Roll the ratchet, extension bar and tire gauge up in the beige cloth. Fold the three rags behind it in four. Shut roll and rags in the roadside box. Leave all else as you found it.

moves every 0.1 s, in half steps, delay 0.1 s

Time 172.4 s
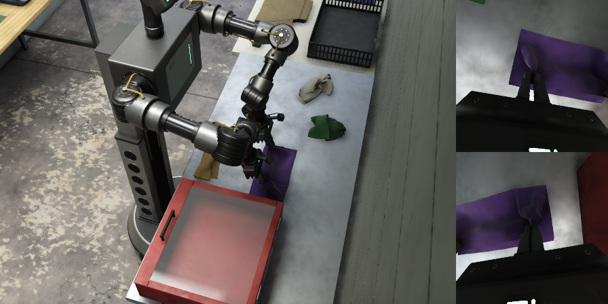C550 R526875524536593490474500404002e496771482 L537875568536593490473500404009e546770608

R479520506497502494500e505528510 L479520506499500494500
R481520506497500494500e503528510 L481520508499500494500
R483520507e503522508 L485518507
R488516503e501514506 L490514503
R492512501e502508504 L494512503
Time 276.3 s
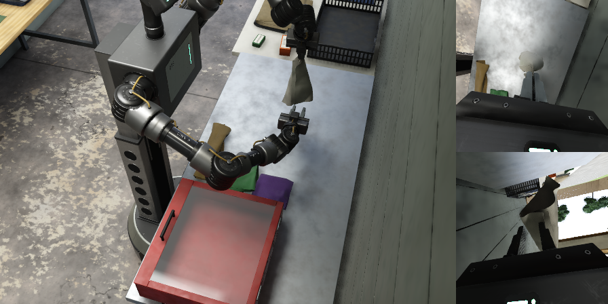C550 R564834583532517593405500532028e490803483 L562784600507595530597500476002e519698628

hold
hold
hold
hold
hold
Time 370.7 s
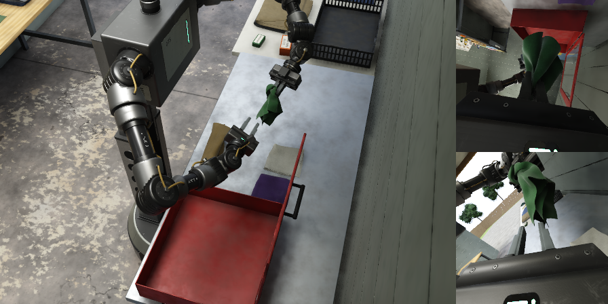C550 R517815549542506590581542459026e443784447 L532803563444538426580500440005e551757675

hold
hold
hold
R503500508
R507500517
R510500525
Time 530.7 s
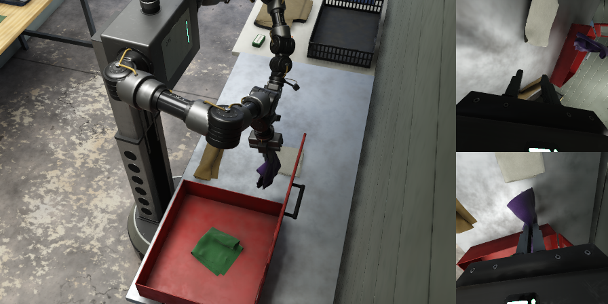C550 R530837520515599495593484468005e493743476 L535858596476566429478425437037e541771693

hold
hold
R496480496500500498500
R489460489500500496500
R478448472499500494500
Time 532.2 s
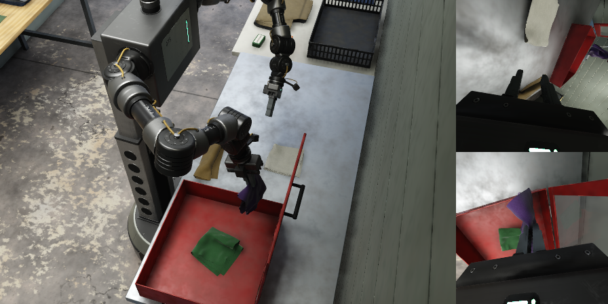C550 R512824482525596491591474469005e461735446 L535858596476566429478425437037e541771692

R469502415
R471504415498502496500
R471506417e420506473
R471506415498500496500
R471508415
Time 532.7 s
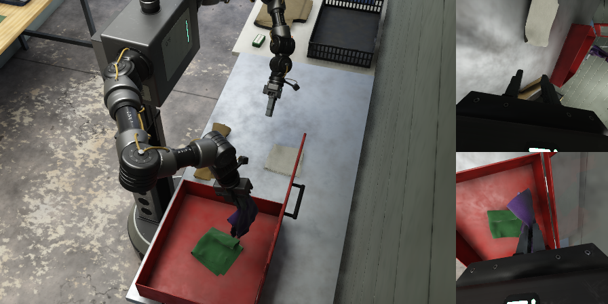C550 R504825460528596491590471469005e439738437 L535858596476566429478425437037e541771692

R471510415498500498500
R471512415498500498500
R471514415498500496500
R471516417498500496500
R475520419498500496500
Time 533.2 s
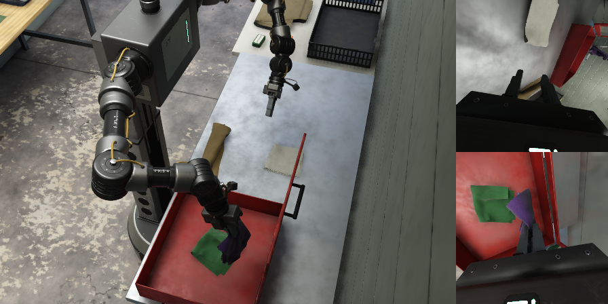C550 R497829437530595490590468469005e421741433 L535858596476566429478425437037e541771692

R475526423498500496500
R476540428498502496500
R480552436498502496500
R484560448496500496500
R489562463496500496500e504518500
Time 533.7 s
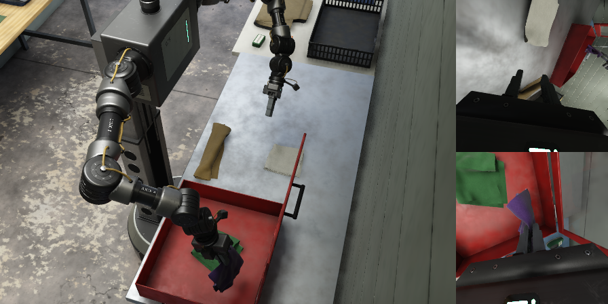C550 R490839418533594489588465469005e412746433 L535858596476566429478425437037e541771692

R496552480498500496500e508514501
R501538492e510514501
R500520500500500498500e504508500
hold
hold
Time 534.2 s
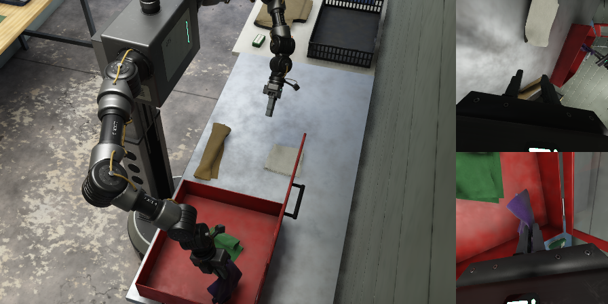C550 R489849414535593488588463470005e414750433 L535858596476566429478425437037e541771693

hold
hold
hold
hold
hold
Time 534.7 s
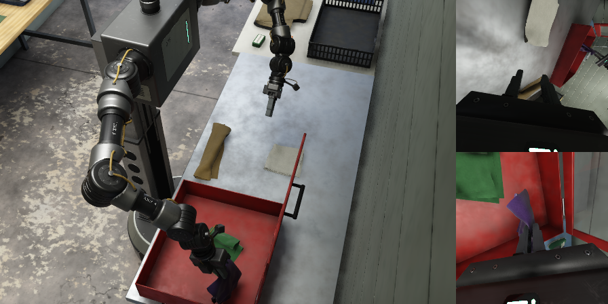C550 R489849414535593488588463470005e414750433 L535858596476566429478425437037e541771693

hold
R461496509501500506500
R443496511503500508500
R538502477495500484500
R641516444486500455500
R600558463482500450500
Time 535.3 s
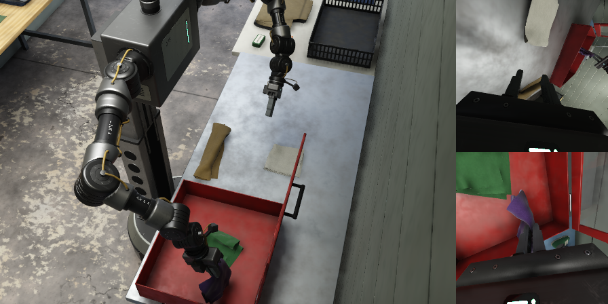C550 R487849413537592487587461470005e411750433 L534858596476566429478425437037e541771692

R492600499484500456500e477566508
R426610520487500463500e463568511
R420592523491500469500e483568515
R438570519494500479500
R461552515
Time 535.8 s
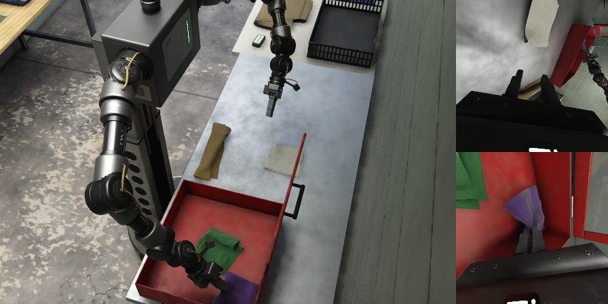C550 R490871411566571477567430476005e413767436 L535858596476567429478425437037e541771692

R477540512
R483528509500500504500
R484518505501500506500
hold
hold
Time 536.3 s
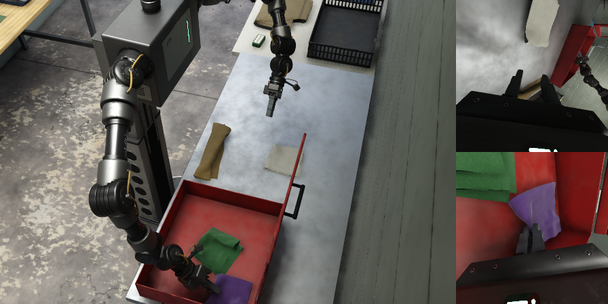C550 R483881414567570477566429477005e413773438 L535858596476566429479425437037e541771692

hold
hold
hold
hold
hold
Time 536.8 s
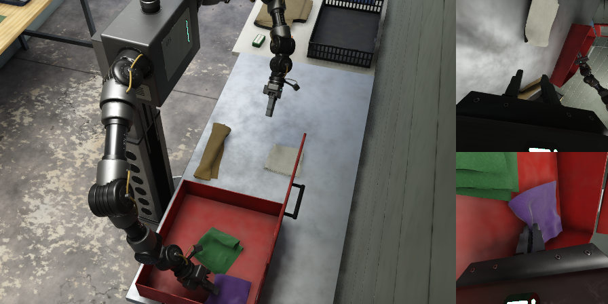C550 R482881414567571477567429477005e413773438 L535858596476566429478425437037e541771692

R498500500500500500510
R500500500500500500506
R500498500
hold
R500498500500500500509
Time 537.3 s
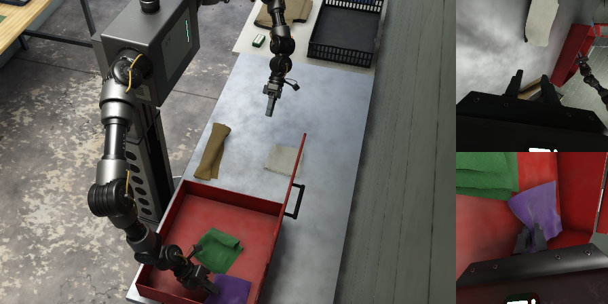C550 R482881414567571477567429477011e413773438 L535858596476566429478425437037e541771692

hold
R500496500500500500507
R494498501
R490498503
R486498505
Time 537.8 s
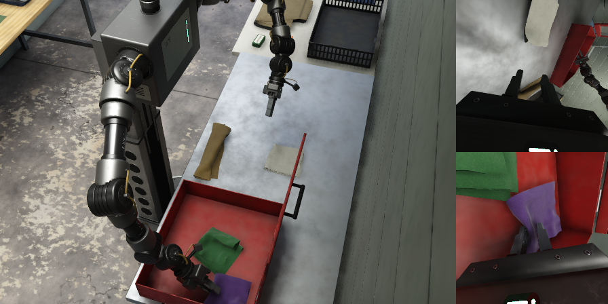C550 R482880414567571477567429477020e412773437 L535858596476566429478425437037e541771692

R481496508
R475496510500500502500e494486495
R473494510502500504500e497480494
R471492509501500506500e493476493
R469490509503500510500e491472493
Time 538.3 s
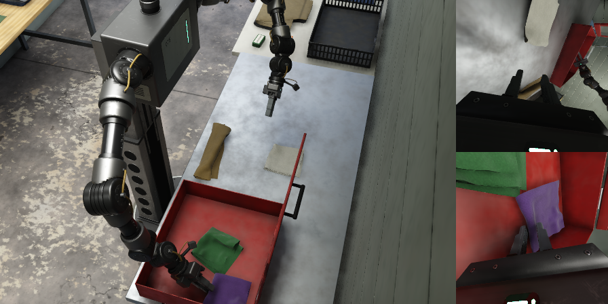C550 R476879416566572477568430477020e410770437 L535858596476566429478425437037e541771692

R471484509505500512500e491462491
R475474508507500517503e485452491
R481462506508500523500e475444492
R492450503508500527508
R502438500509500529500
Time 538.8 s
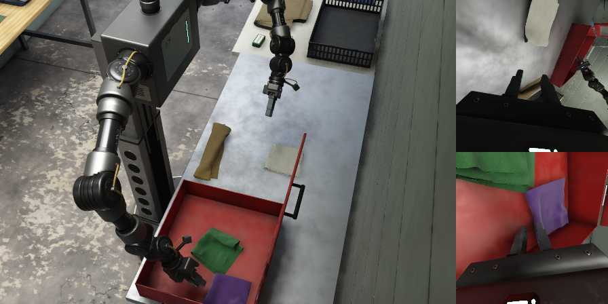C550 R469873419556581481576441473024e406759435 L535858596476566429478425437037e541771693

R512432499511500531503e480462498
R518432496511500531500e494478499
R519442492510500527500
R512466495507500517500
hold
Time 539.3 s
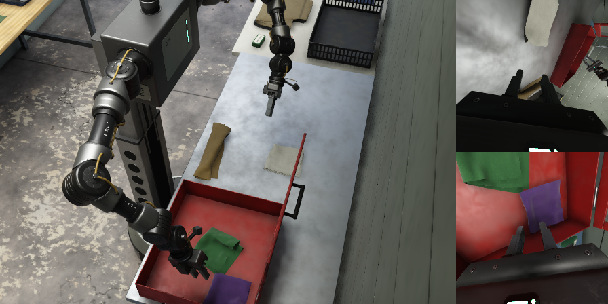C550 R472857418534593489588464469031e403750434 L535858596476566429478425437037e541771693

R502498498500500502500
hold
hold
R503486508502508502503 L501498506
R506470519506516503504 L505498510
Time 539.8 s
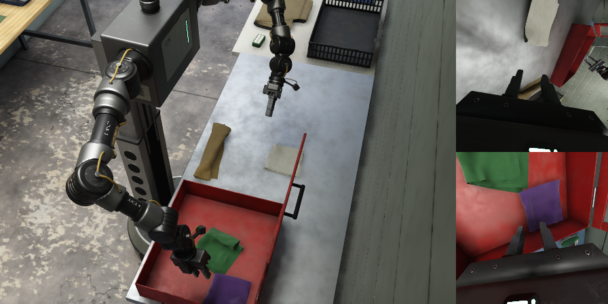C550 R473856417531595490589467469031e404750434 L535858596476566429478425437037e541771692

R513456535510526505500 L507498517
R518452550511532507503 L506498521
R526452565511534507500 L508496523
R530458573511534507500 L510496523
R532470575511536507500 L510496523
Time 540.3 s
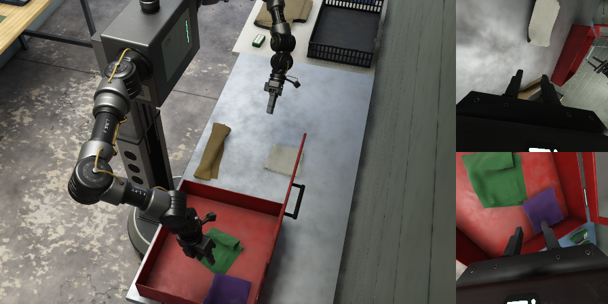C550 R476845428525596491581474447038e406746433 L536857600476566429478425437037e540769695

R530480571512536505503 L508498523498500500500
R525488560510536503500 L508498521
R520494550510536503500 L506496521
R520496548508538501500e546490504 L508496521e495496510
R520496548506538501500 L506496521e495490512
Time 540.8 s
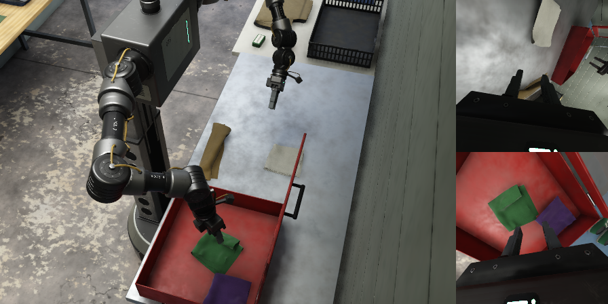C550 R484840445518598493559483421041e419745433 L539857606476566429478425438037e538767700

R524494552506536501500 L508498523498500502500
R523496554508536501504 L508498523
R525496558508536501500 L508498523
R525496558506536501500 L508496521
R527498561506538501500 L508496523
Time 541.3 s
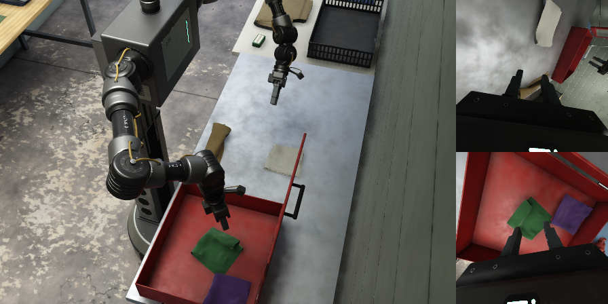C550 R490839458516599493530489405045e432743435 L541856612475565428479424439037e536766703

R529498563508538501500 L508496523
R528496565508538501500 L508496523
R526498565506538501503 L508496521498500500500
R526498565506538501500e568498530 L506498521
R529498563506536499500e563496532 L504498518
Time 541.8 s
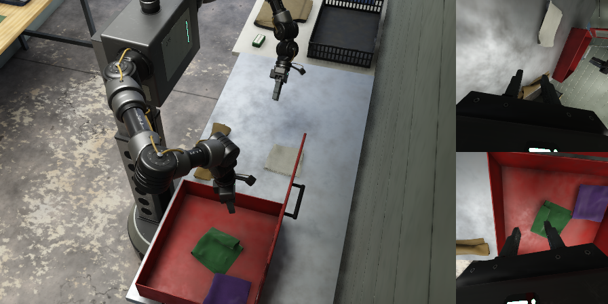C550 R497838475513599494496495400048e449744440 L543855618476565428479424439037e534764706

R529498563508536499500e561498532 L505498514
R527500563508538501500 L503498508
R527500559506538501500 L502498504
R525502558506536501503
R527504561506536501500
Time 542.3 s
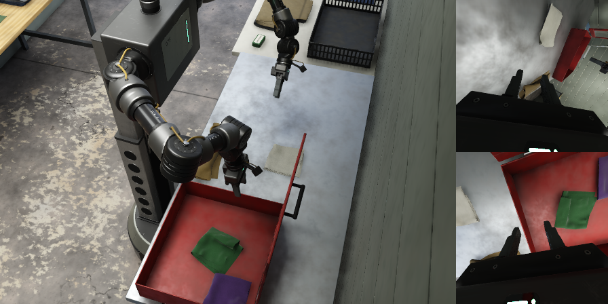C550 R505838491511599496463500407048e466744449 L544854621475564428479423439037e533763708

R528506565506538501504
R530510565506538501500
R530510565508536501500
R530514567508536501500
R530516567506536501500e549512555
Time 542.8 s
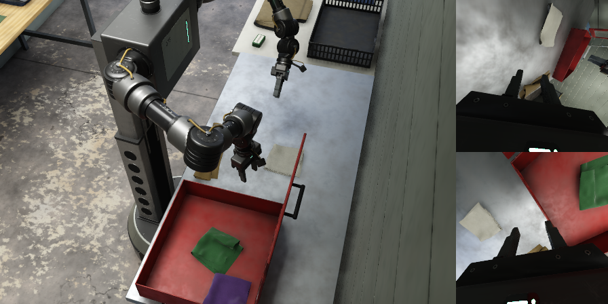C550 R513840508510600498434505425052e480747460 L544854621475564428479424439037e533763708

R530516569506538501503e547512556
R530516567506538501500e541522556
R530518567506536501500e535528553
R529520563506536501500e533528555
R527522559506536501500e528528551
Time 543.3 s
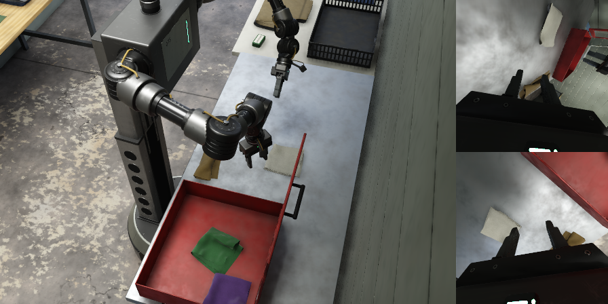C550 R521845526508600500413508452055e492753475 L544854621476564428479423439037e533763708

R525520554506536501500e524526548
R524520552506538501500e518526542
R524520548506538499503e516526542 L500500500
R520522544506536499500
R519522540506536501500
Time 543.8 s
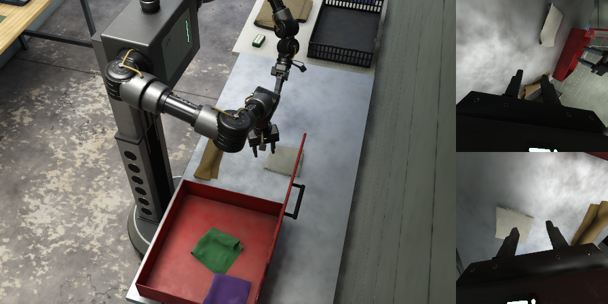C550 R528850540508600503402509485055e498760487 L544854621475564428479423439037e533763708

R522532546502532502500
R529544557500528502500
R531556561498526502500
R531560559496524502500
R526564548496524502500
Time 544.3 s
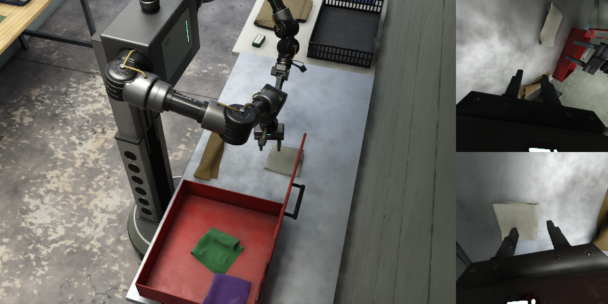C550 R535860553507600502401507514058e502769503 L544854621475564428479424439037e533763708

R519564536498524502500
R510554519498520502500
R505540507498514500500
R502522500
hold
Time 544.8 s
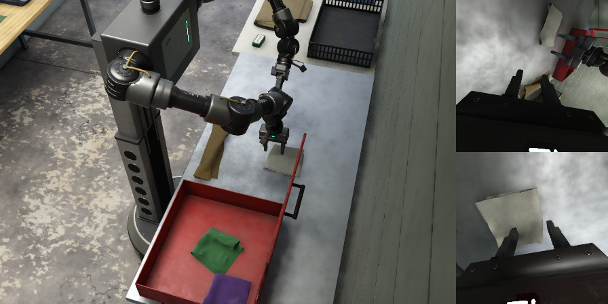C550 R539875562505600498405505532058e502779521 L544854621475564428479424439037e533763708

hold
R500500500500500500500
hold
hold
R500506500
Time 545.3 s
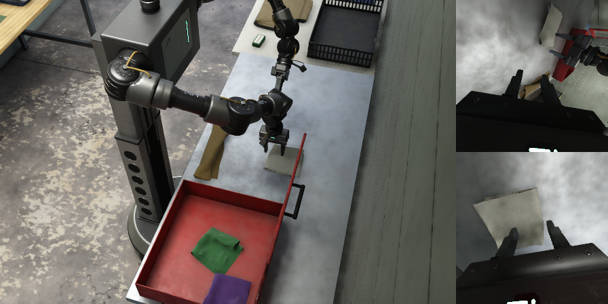C550 R539876562505600498406505533058e501780521 L544854621475564428479423439037e533763708

R500514500
R500522500
R502526500
R502526500
R500524500
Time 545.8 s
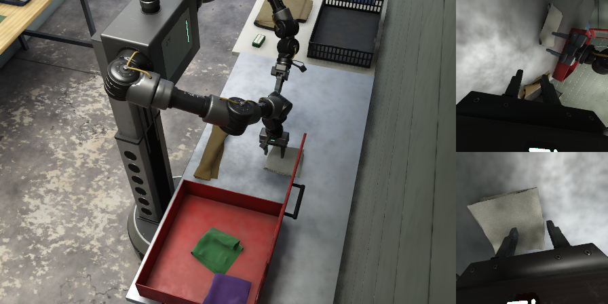C550 R540881562505600498406505533058e501782523 L544854621475564428479423439037e533763708

R500520500
R500514500500500500494
R502506498
R504502498500500498494
R506500497500500496493
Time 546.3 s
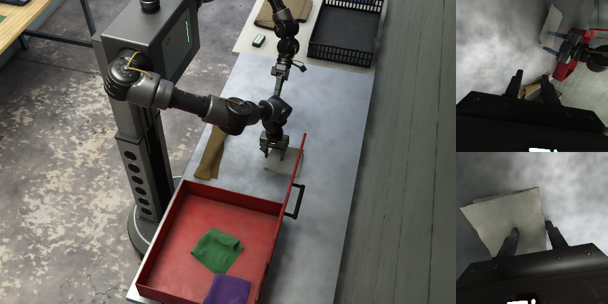C550 R540885562505600498406505532052e499785526 L544854621475564428479423439037e533763708

R504500496
R504500496498500498494
R506500499498500498494
R506500499498500498494
R506500499500500498494
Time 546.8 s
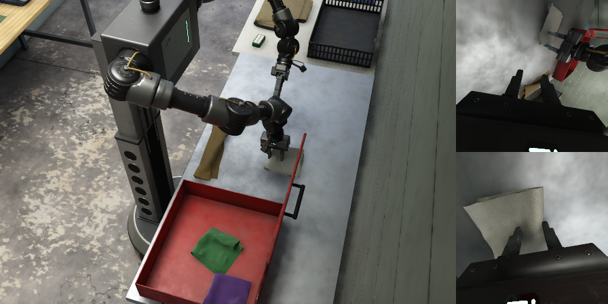C550 R542885561507600497406508532038e499785526 L544854621475564428479423439037e533763708

R506500499500500498494
R506498497500500498494
R504498496498500498494
R504500496498500498494
R506500499500500498495
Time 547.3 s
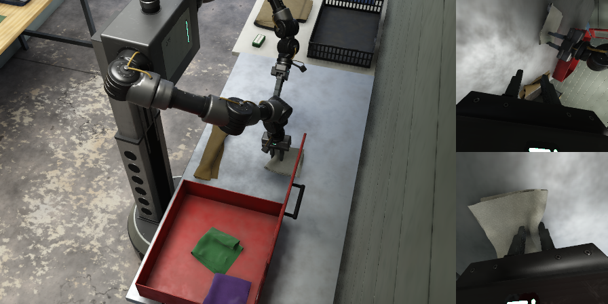C550 R543885560509600497406510532024e500784526 L544854621475564428479423439037e533763708

R506500499500500498494
R506500499
R506500499498500498494
R504498498
R504498496500500498496
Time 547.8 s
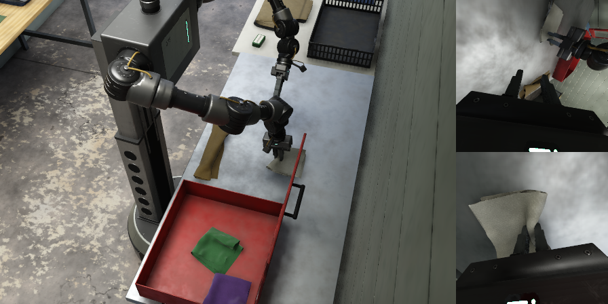C550 R545885560511599496406511532012e500784526 L544854621475564428479423439037e533763708

R506500497500500498500
R506500497498500498497
R506500499498500498500
R506500499500500498497
R502500498500500498500
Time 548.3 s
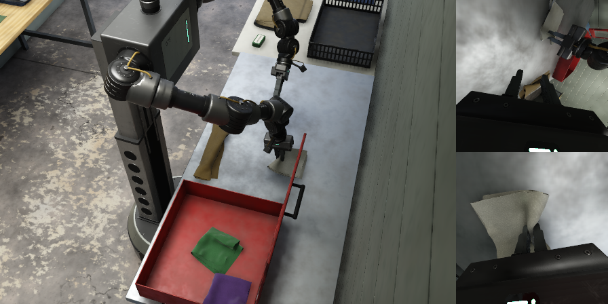C550 R546885559513599495406513532009e500784527 L544854621475564428479423439037e533763708

hold
hold
hold
hold
R502486498
R504470496e511476487
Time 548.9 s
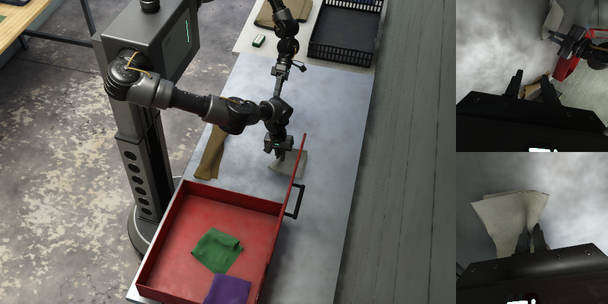C550 R547884559513599495406514532009e500784526 L544854621475564428479423439037e533763708

R505454494e514464477
R499444494
R497438492500500500500
R495440486
R495440484500500498500
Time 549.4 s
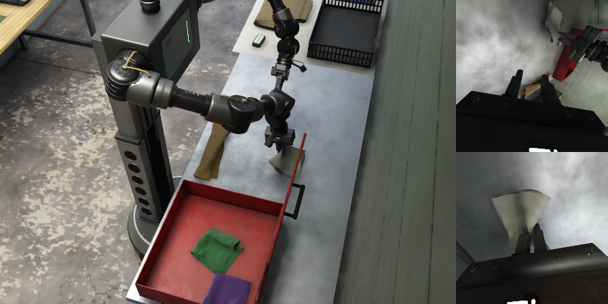C550 R547872558514599495406514532008e503776520 L544854621475564428479423439037e533763708

R496442482
R494442479
R492442479498500500500e505458468
R490444475498500498500e505444466
R487446471e505440466
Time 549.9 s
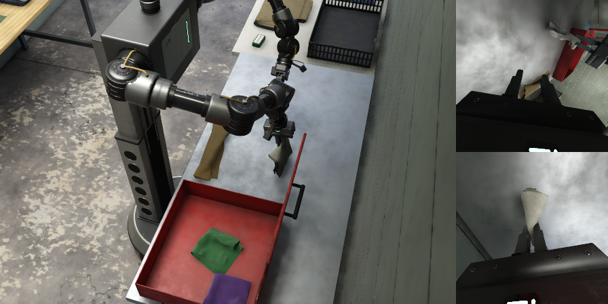C550 R545857553515599495407516532008e504766510 L544854621475564428479423439037e533763708

R483448466e501436462
R481452464500500500500e497444462
R481454462500500498500e492456457
R479456462e491454461
R479460464498500500500e491446465
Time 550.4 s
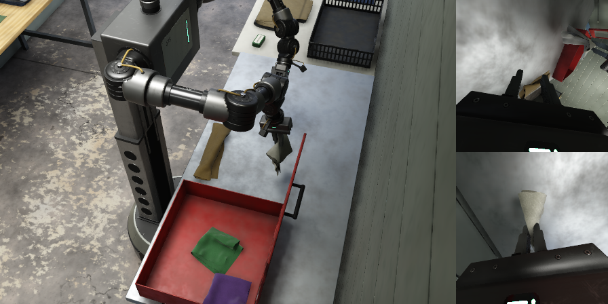C550 R541843544517598494407518532008e504751499 L544854621475564427479423439037e533763708

R481464466e489454467
R484470475500500500500
R490480481
R495490490
hold
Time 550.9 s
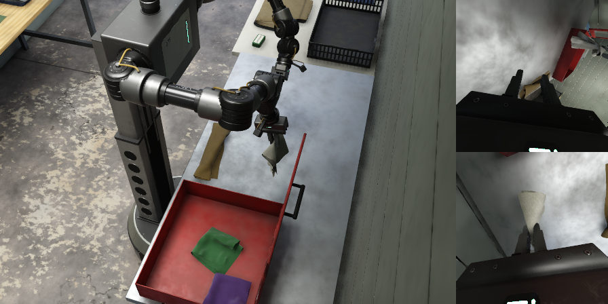C550 R537835537518598494407519532008e501742491 L544854621475564428479423439037e533763708

hold
hold
hold
hold
hold
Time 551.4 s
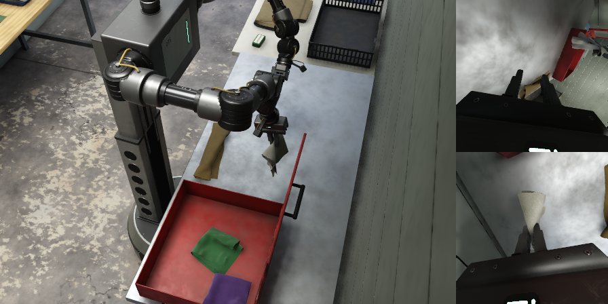C550 R537835536518598494407519532008e501742491 L544854621475564428479423439037e533763708

hold
hold
hold
hold
hold
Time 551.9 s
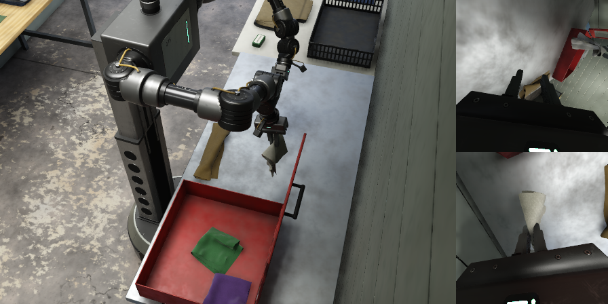C550 R537835536518598494407519532008e501742491 L544854621475564428479423439037e533763708

hold
hold
hold
R493490487498500498500
R486480473498500496500
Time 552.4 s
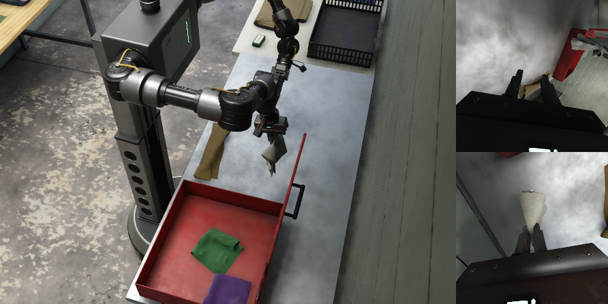C550 R537835536518598494407519532008e501742491 L544854621475564428479423439037e533763708

R478470458498500496500
R471468445498500496500e472456451
R469470437499500494500e468448451
R470478435498500496500e463462445
R470486433498500496500e459484440
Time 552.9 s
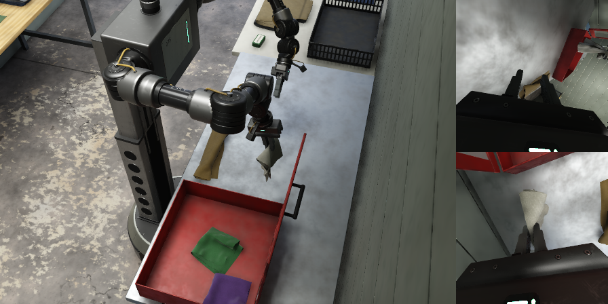C550 R531828525522597492408523532008e495733480 L544854621475564428479423439037e533763708

R470492433498500496500e455492438
R470496429498500496500e451496437
R470500429498500496500e447500437
R470502429e445506439
R472502431498500498500e441516439
